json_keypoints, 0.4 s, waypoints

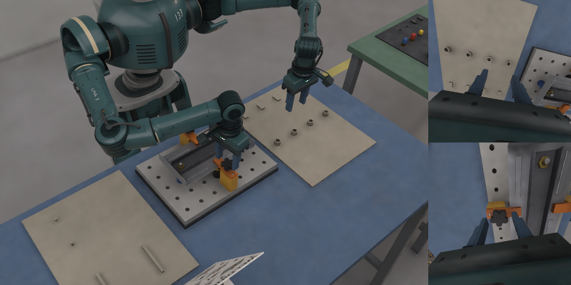R 477 -29 992, 0 1 -100, -99 -14 0, 51. L 444 275 1024, 0 0 -100, 0 -100 0, 50. Base. Camera 1122 -622 1971, -53 45 -72, 62 78 3
{"right": {"points": [476.9, -30.4, 1111.8, 512.0, -23.7, 991.8, 441.6, -33.8, 991.7]}, "left": {"points": [443.9, 274.7, 1144.0, 444.2, 239.4, 1024.1, 444.0, 309.7, 1024.0]}, "base": [0.0, 0.0, 0.000]}

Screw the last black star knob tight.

{"right": {"points": [468.0, -110.2, 1143.3, 503.2, -103.4, 1023.4, 432.8, -113.7, 1023.2]}, "left": {"points": [443.6, 274.4, 1144.1, 443.9, 239.2, 1024.1, 443.7, 309.5, 1024.1]}, "base": [0.0, -0.2, 0.000]}
